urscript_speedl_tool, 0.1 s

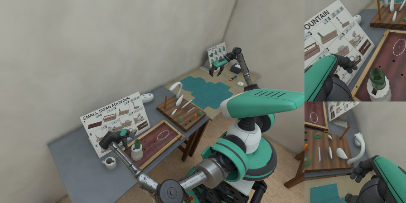R 532 615 1017, 1 100 0, -100 1 -5, 31, tips 15 23 125, 23 69 125, 6 70 125, -10 40 66, -21 39 60. L -108 754 471, 29 96 1, 6 -1 -100, 78, tips 15 0 124, 23 -93 126, 6 -93 125, -10 -40 66, -21 -39 59. Base. Camera 889, 3 67 74, 100 -4 0

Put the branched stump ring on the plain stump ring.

speedl(in_tool([0.000, 0.000, 0.000, 0.00, 0.00, 0.00]), a=5) # right
rq_move(172) # right
set_thumb([0.000, 0.000, 0.000]) # right
set_index([0.000, 0.000, 0.000]) # right
set_middle([0.000, 0.000, 0.000]) # right
set_ring([0.000, 0.000, 0.000]) # right
set_little([0.000, 0.000, 0.000]) # right
speedl(in_tool([-0.042, 0.015, 0.007, 0.18, -0.11, -0.71]), a=5) # left
rq_move(47) # left
set_thumb([0.000, 0.000, 0.000]) # left
set_index([0.000, 0.000, 0.000]) # left
set_middle([0.000, 0.000, 0.000]) # left
set_ring([0.000, 0.000, 0.000]) # left
set_little([0.000, 0.000, 0.000]) # left
set_base([0.000, 0.000, 0.00])
